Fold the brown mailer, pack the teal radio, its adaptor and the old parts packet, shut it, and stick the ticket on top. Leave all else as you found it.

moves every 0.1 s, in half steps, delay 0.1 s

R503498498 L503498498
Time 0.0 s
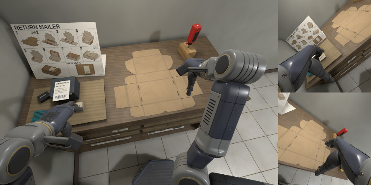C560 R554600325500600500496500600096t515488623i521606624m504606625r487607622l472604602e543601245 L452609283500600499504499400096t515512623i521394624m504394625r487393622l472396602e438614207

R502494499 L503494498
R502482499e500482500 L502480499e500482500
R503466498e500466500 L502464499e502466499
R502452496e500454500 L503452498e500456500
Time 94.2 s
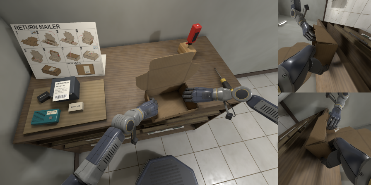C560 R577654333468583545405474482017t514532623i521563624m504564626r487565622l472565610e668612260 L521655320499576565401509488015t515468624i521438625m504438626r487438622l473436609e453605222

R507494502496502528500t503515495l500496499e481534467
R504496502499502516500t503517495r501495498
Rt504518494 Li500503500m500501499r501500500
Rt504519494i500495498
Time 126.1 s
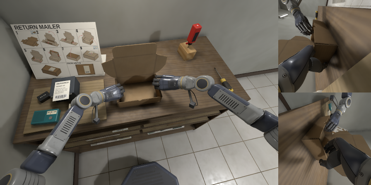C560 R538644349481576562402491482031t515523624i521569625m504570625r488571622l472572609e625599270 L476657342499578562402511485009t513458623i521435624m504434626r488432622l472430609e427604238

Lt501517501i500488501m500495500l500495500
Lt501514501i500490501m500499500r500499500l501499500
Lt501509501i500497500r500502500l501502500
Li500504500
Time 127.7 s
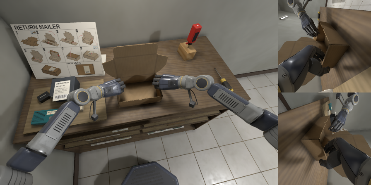C560 R538644350481576562402491482030t515523624i521568625m504570625r488571622l472572609e626599269 L477641343498576565401509486031t515476625i521430625m504430625r488430622l473428609e420594238

Ri500501500 L469482478e485496476
L481494487
L495498494500502500500
hold
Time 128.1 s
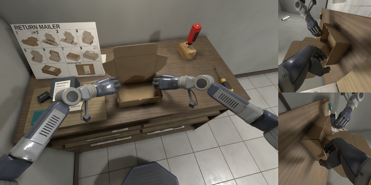C560 R538644350481576562402491482031t515523624i521570625m504570625r488571622l472572609e626599269 L471637339498576565401509487031t515476625i521430625m504430625r488430622l473428609e417593234

hold
L502500499
hold
L506502501
L511508505
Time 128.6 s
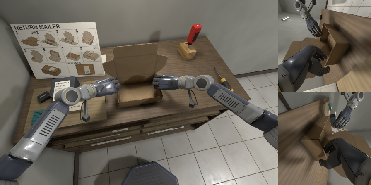C560 R538644350481576562402491482031t515523624i521570625m504570625r488571622l472572609e626599269 L472638339499576565401509487031t515476625i521430625m504430625r488430622l473428609e418594234

L509512506
L504514502
L502516499
L500516497
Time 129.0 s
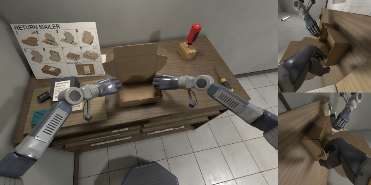C560 R538644350481576562402491482031t515523624i521570625m504570625r488571622l472572609e626599269 L473640341498576565401509487031t515476625i521430625m504430625r488430622l473428609e419595235

L499520496
L499526498
L499526498
Li503499501
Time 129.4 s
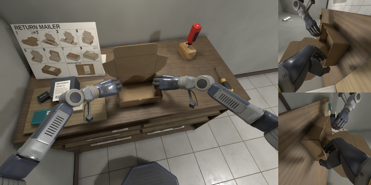C560 R538644349481576562402491482031t515523624i521570625m504570625r488571622l472572609e626599269 L474641340499575566401511487031t515476625i519430625m504430625r488430622l473428609e420597235

Li504499501
hold
Li504499501
hold
hold
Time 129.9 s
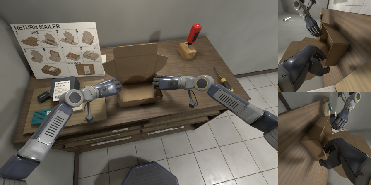C560 R538644349481576562402491482031t515523624i521570625m504570625r488571622l472572609e626599270 L473641340500575566402512487031t515476625i519430625m504430625r488430622l473428609e420598234

R500500503
Li504499502
R498500501
L499526498i505499502
Li505499501
R500488497t500493500i500507500m500508500r500507500l500508500e508486504 L499514496t500506500i506493501m500494500r500494500l500494500
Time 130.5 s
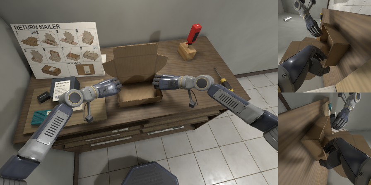C560 R538644350481576562402491482031t515523624i521570625m504570625r488571622l472572609e625599270 L473641340500575567402512487031t515476625i520431626m504430625r488430622l473428609e420598234

R501458492t500490500i500511500m500511500r500510500l500511500e519468506 L501484487t500514500i507482500m500486500r500488500l500487500e484470502
R505432484498504501500i500509500e528458502 L497454472495496504500t500521500i507472499m500480500r500480500l500483500e470452492
R514424475496512505500e534456492 L483436460496484498500t500524500i501471497m500476500r500483500l500482497e460444472
R520426480493522510500e533456491 L467450452492472493500t500523498i496480497m500478500r500476499l501485495
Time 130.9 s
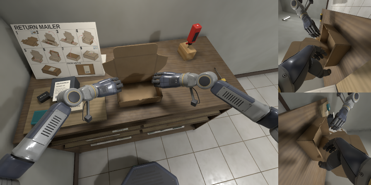C560 R538636349482576562402490483049t515515624i521579625m504579625r488580622l472582609e629593270 L473637339498576565402510485060t515489625i527412626m504416626r488417622l472414609e416593233

R524432505487536517500e523454498 L448474459487456489500i494492499l500490495
R521440529482548523500e514456505 L432490471484448485500m500493499l500493496
R521442539481552524500e505458511 L422496475484448485500r500498500l499494497
R522442536481552524500e503472508 L414496471485450486500m500499500
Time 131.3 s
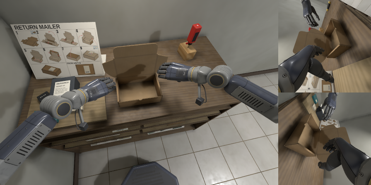C560 R544621349488580559403478510052t515514624i521580625m504580625r488581622l472583609e635583269 L461630330486582556411515456096t515512623i522393624m504394626r488393621l473401605e408580224

R522438533483552525500e498488507 L408494466487452485500
R524438532483552525500e489496513 L401494463488454487500
R522440533483552525500e483500517 L398494463487458489500
R524442537481552524500e479494523 L397494464487458489500e495500452
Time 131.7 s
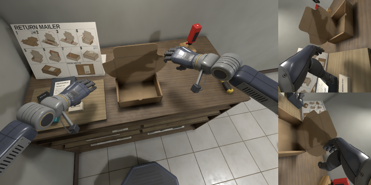C560 R549609357494586551419466549052t515514624i521580625m504581625r488581622l472583609e634579271 L441629322477589540435517426096t515512623i521394624m504393625r488393622l472396602e404574213

R524442537481552524500e476486528 L396494467489458488500e496500458
R526440536482552523500e474480529 L398496466489458488500e496490464
R525440534483552525500e471472531 L400494464486456488500e497482475
R521448529485544521500 L404494466486452488500e498480487
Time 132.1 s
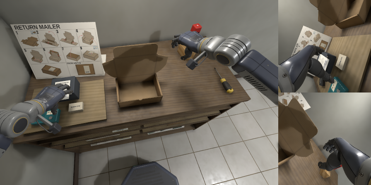C560 R555595366496592538456464582052t515514624i521580625m504581625r488581622l472583609e628574278 L415628313475594522467513407096t515512623i521394624m504393625r488393622l472396602e403571201

R511472515493524510500 L408494469485448486500
R504492502 L418504473485450486500
L440530479489460491500
L463542487494474495500
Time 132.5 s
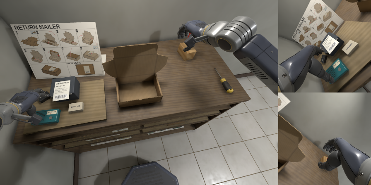C560 R556589369495594534472466590052t515514624i521580625m504581625r488581622l472583609e626572280 L396629306481598504504505400096t515512623i521394624m504393625r488393622l472396602e403570201

L485526493496488498500
L499506498
hold
hold
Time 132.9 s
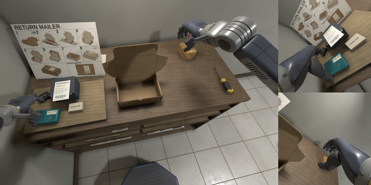C560 R556590369495594534472466590052t515514624i521580625m504581625r488581622l472583609e626572280 L393634305482598499513502401096t515512623i521394624m504393625r488393622l472396602e403571202

hold
hold
R502500496
L502498496
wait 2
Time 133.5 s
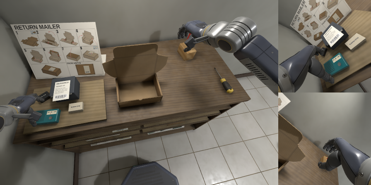C560 R557590369495594534472466590052t515514624i521580625m504581625r488581622l472583609e627572280 L393634305482598499513502401096t515512623i521394624m504393625r488393622l472396602e403571202

L502498499
L502500499t500498501i500505501m500503500r500502500l500502501
L502528499t500495502i500509502m500505500r500505500l500503502e501510509
L499564498i500508501e504528509
L499576498t500495501i500505500m500505500r500505500e507540512
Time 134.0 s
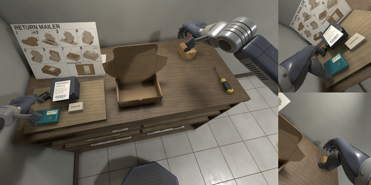C560 R557590369495594534472466590052t515514624i521580625m504581625r488581622l472583609e627572280 L393636305482598499513502401096t515510624i521399625m504396625r488396622l472398603e403572202

L502568499t500495500i500504500m500505500r500505500l500503502e507538510
L503548498t500496500i500504500m500505500r500505500l500504502
L503528498t500496500i500504500m500505500r500505500
L502510499t500496500i500504500m500505500r500505500l500502501
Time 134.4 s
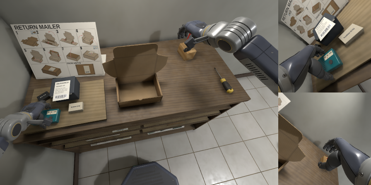C560 R557590369495594534472466590052t515514624i521580625m504581625r488581622l472583609e627572280 L393651305482598499513501401084t515503625i521406626m504402625r488403622l472401605e404580204

Lt500496500i500504500m500505500r500505500l500502501
Lt500496500i500504500m500505500r500505500l500502501
Lt500496500i500499500m500505500r500505500l500503501
Lt500496500m500505500r500505500l500504502
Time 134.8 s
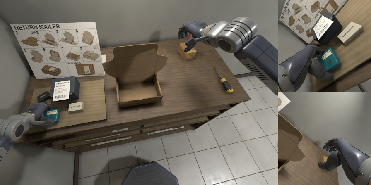C560 R557590369495594534472466590052t515514624i521580625m504581625r488581622l472583609e627572280 L393653305482598499513502401073t515498625i521411625m504410625r488410622l472404607e405581204

Lt500496500m500501500r499500500
Lt500496500m500499500r500499500l501508502
Lt500498500i500501500m500501500r500501500l501506501
Lt500488500i500506500m500505499
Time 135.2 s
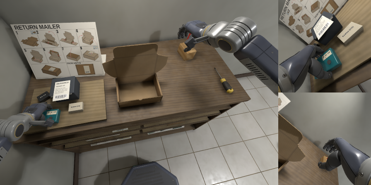C560 R557590369495594534472466590052t515514624i521580625m504581625r488581622l472583609e627572280 L393653305482598499513502401070t515494625i521409626m504411625r487411622l473412609e405581204

Lt501478498i500512500m500508499r500503500
Lt501474497i499512500m500508499r500504500
Lt501474497i499513500m500510499l500501500
L502496499t501474497i500514500m500511499l500503500
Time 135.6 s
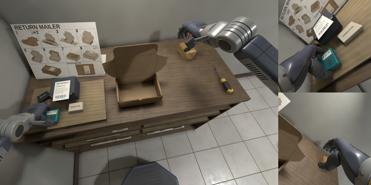C560 R557590369495594534472466590052t515514624i521580625m504581625r488581622l472583609e627572280 L393653305482598499513502401065t516492625i521412626m504412625r487411622l473413609e405581204

L502476499
L502448499r500504500
L502420499e492458496
L503404498e491446491
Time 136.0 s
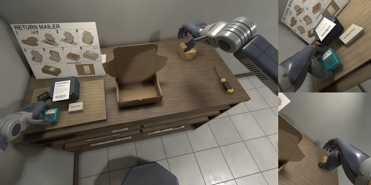C560 R556590369495594534472466590052t515514624i521580625m504581625r488581622l472583609e627572280 L392648305482598499513502401065t516492625i521413626m504412625r487412622l473416609e404578203

L513410501500506500500e493450498
L526428506500516500500t499473496r501504500
L547454513500528500500
L563478518500538500500
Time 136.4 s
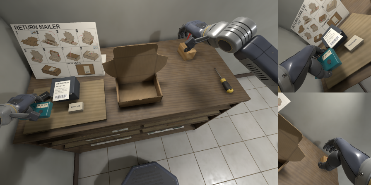C560 R557590368495594534472466590052t515514624i521580625m504581625r488581622l472583609e627572280 L395630306482598501507502400065t516492625i521413626m504413625r487412622l473416609e403569202

L574494523500544500500e502510526
L581500525500546500500e502512530
L584500527500544500500e504514539
L591500530502540499500e506516545
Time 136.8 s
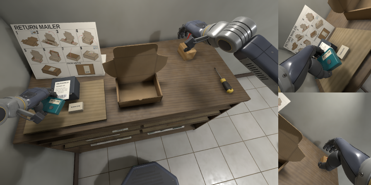C560 R557590369495594534472466590052t515514624i521580625m504581625r488581622l472583609e627572280 L413628312483598506472501404065t516492625i521413626m504412625r488412622l473416609e403571208

L597500531502536499500e509516553
L601500530500534500500e512512561
L602500532500532500500e516510565
L602500534500532500500e518508566
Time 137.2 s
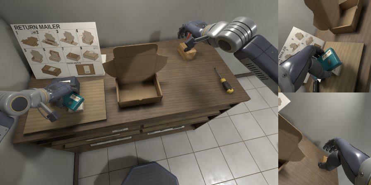C560 R557590369495594534472466590052t515514624i521580625m504581625r488581622l472583609e627572280 L431628319486598510449502414065t516492625i521413626m504412625r488412622l473416609e405573216

L601500533500532500500e524508569
L601500533502532499500e528512569
L602500532502532499500e534508574
L601500533500532500500e541508576
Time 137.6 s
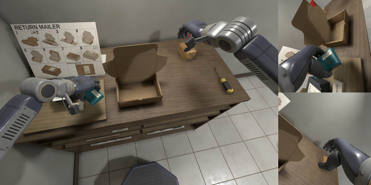C560 R557590369495594534472466590052t515514624i521580625m504581625r488581622l472583609e627572280 L453629327489598514430502429065t516492625i521413626m504412625r488412622l473416609e410574231

L598498532500536500500t498474496e547512575
L597500531502538499500e553514573
L594502530502540499500e559514571
L590502528500542500500e568516569
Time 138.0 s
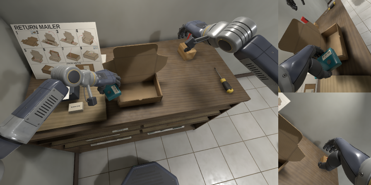C560 R557590369495594534472466590052t515514624i521580625m504581625r488581622l472583609e627572280 L475629334493599516413502450065t515492624i521413626m504412625r488412622l473416609e419576247

L578510525501540502500e569518561
L564524520503534500500e564516550
L541544512502524499500e551522532
L522562506502514499500e539530519
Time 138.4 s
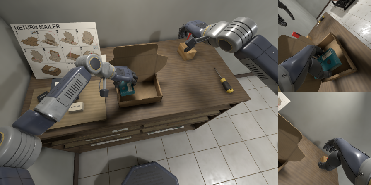C560 R557590369495594534472466590052t515514624i521580625m504581625r488581622l472583609e627572280 L493633340498598517402501478065t515492624i521413626m504412625r488412622l473416609e433580260

L508574501
L503580498
L500566497
L498546497
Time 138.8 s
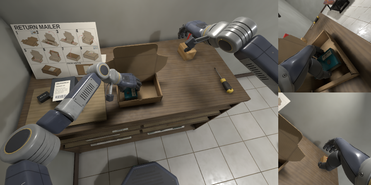C560 R557590369495594534472466590052t515514624i521580625m504581625r488581622l472583609e627572280 L496651342499598518401502484065t515492624i521413626m504412625r488412622l473416609e441590261

L499524498t501473497r500504500
L500512497
L499504496
hold
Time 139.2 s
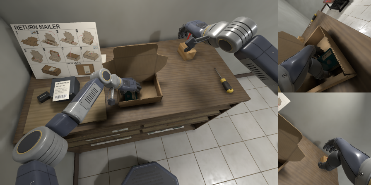C560 R557590369495594534472466590052t515514624i521580625m504581625r488581622l472583609e627572280 L496657342499598518401502484065t515492625i521413626m504413625r487412622l473416609e442592261

hold
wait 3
L498498497
hold
hold
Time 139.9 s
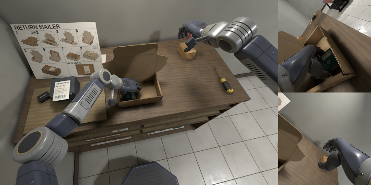C560 R557590369495594534472466590052t515514624i521580625m504581625r488581622l472583609e627572280 L496657342499598518401502484065t515492625i521413626m504413625r487412622l473416609e442592261

hold
Lt500484499i500508500m500506500r500502500
Lt500497500i500501500m500501500r500501500
Lt500501500i500499500m500499500r500499500l500499500
Lt500502500i500497500m500497500r500497500l500497500
Lt500503500i500496500m500496500r500496500l501498500
Lt500507500i500494500m500494500r500494500l501495500
Lt500509500i500493500m500493500r500493500l500490498
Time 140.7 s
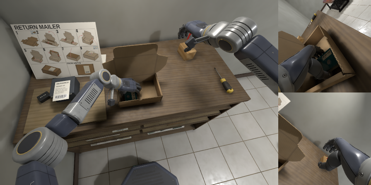C560 R557590369495594534472466590052t515514624i521580625m504581625r488581622l472583609e627572280 L496656342499598518401502484075t515497625i521407626m504407626r487407622l473412609e442592261

Li500496500
Ll499494497
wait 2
L499492496
L499480496t500499500
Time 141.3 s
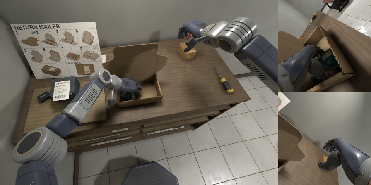C560 R557590369495594534472466590052t515514624i521580625m504581625r488581622l472583609e627572280 L496656342499598518401502484087t515504625i521403626m504402626r487402622l473406607e442592261

L499462498
L504444499e491468509
L514430499e493458515
L514422499
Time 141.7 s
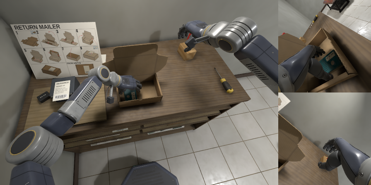C560 R557590369495594534472466590052t515514624i521580625m504581625r488581622l472583609e627572280 L496649342499598518401502484086t515503625i521403626m504402626r487402622l473406607e440588261

L502418496
L490428497
L492462496
L498490497
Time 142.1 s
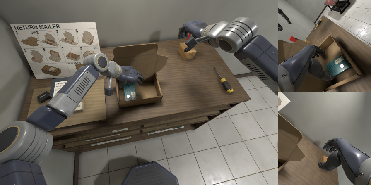C560 R557590369495594534472466590052t515514624i521580625m504581625r488581622l472583609e627572280 L497632342499598518401502484086t515503625i521403626m504402626r487402622l473406607e437580262

hold
hold
hold
L472496468498476501500t500498500i500501500m500502500r500502500l499499500e456490470
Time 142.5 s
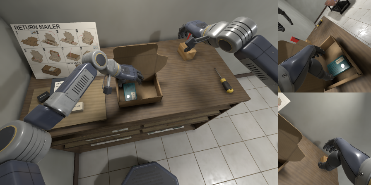C560 R557590369495594534472466590052t515514624i521580625m504581625r488581622l472583609e627572280 L497631342499598518401502484086t515503625i521403626m504402626r487402622l473406607e437580262

L446496440498450501500t500496501m500501500r500504500
L434496427502440499500t500485501i499507501m500504500
L437494427502442499500t500499500i500499500m500500499
L434494434499444498500t500490500i500505500m500503500e440462428
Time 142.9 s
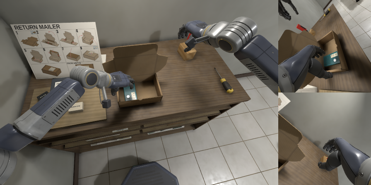C560 R557590368495594534472466590052t515514624i521580625m504581625r488581622l472583609e627572280 L484631328492598517416502446073t515494626i521407626m504405625r487406622l472405607e418575246

L431496444499446498500t500506499i500499499m500501500e452460434
L421498456499448498500t500497500i500501500m500503500
L411496466497452500500t500507499i500498499m500501500
L404494474497456500500
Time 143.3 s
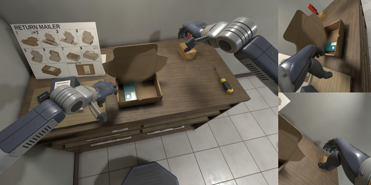C560 R557590369495594534472466590052t515514624i521580625m504581625r488581622l472583609e627572280 L469630319487598513439502421073t515495625i521407626m504407625r487406622l472405607e410569234

L401496476500458500500m500499500e479490441
L399496480500458500500e483490446
L399496480498458501500e486494451
L399496480498458501500e490500455
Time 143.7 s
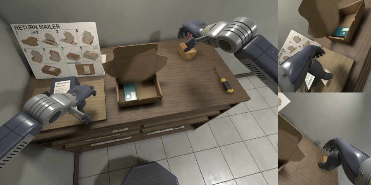C560 R557590368495594534472466590052t515514624i521580625m504581625r488581622l472583609e627572280 L443629313484599507472502404078t515500624i521407625m504407625r487406622l472405607e404568218

L398494483500458500500e492496459
L399496480500458500500e494494465
L400494482500458503500e497494475
L401496490500458503500e499500488
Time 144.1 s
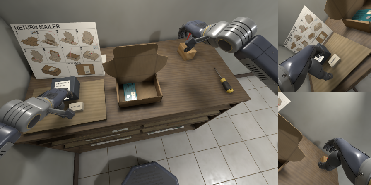C560 R557590368495594534472466590052t515514624i521580625m504581625r488581622l472583609e627572280 L421628309482598501503502400078t515500624i521407625m504407625r487406622l472405607e403567209

L405496505500458500500e500498503
L412496525500460500500
R502498499 L419494545500460500500
L422496559498460501500
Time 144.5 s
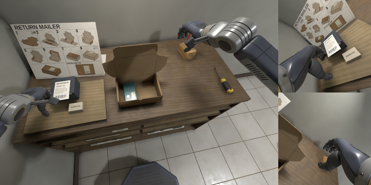C560 R557590368495594534472466590052t515514624i521580625m504581625r488581622l472583609e627572280 L403628313483599497530502405078t515500624i521407625m504407625r487406622l472405607e403567211

L425498570500460503500e523500589
L426496574501460502500e533498602
L428500570501462502500
L446522555501470502500
